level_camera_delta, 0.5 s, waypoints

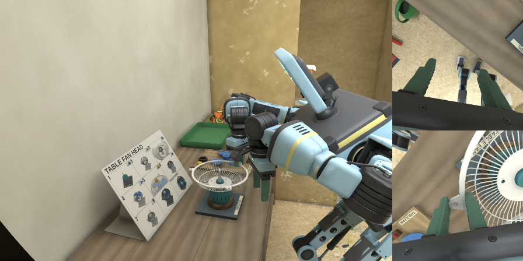R 151 538 1078, -1 100 0, -75 0 -66, 25. L 169 469 745, 1 100 0, -10 0 99, 66. Base. Camera 692, -2 33 94, 100 6 0

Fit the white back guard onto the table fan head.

R500509501500500500475 L500500500 B500500500
